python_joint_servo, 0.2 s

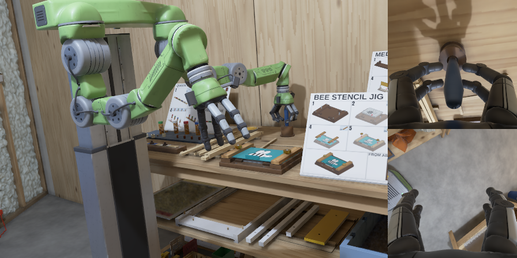R joints 0 -5 83 52 57 -145 85, 580 -196 247, 34 0 -94, 83 -47 30, 126, tips 18 -74 147, 18 74 147, -18 74 147, -18 -74 147. L joints 74 43 33 17 143 114 -120, 242 770 70, 0 0 -100, 99 -14 0, 32, tips 18 24 131, 18 -24 131, -18 -24 131, -18 24 131. Torso joints 748. Base. Camera 1096 -904 461, -64 74 -20, 77 63 -10
right.servo_j([0.002, -0.081, 1.456, 0.916, 1.003, -2.522, 1.489])
right.gripper.move(0.126)
right.move_thumb(0.018, -0.074, 0.147)
right.move_index(0.018, 0.074, 0.147)
right.move_middle(-0.018, 0.074, 0.147)
right.move_ring(-0.018, -0.074, 0.147)
left.servo_j([1.299, 0.750, 0.570, 0.301, 2.492, 1.983, -2.090])
left.gripper.move(0.032)
left.move_thumb(0.018, 0.024, 0.131)
left.move_index(0.018, -0.024, 0.131)
left.move_middle(-0.018, -0.024, 0.131)
left.move_ring(-0.018, 0.024, 0.131)
torso.move(0.748)
base.move(0.000, 0.000, 0.000)

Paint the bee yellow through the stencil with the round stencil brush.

left.servo_j([1.299, 0.750, 0.548, 0.308, 2.504, 1.960, -2.079])
left.move_thumb(0.018, 0.025, 0.131)
left.move_index(0.018, -0.023, 0.131)
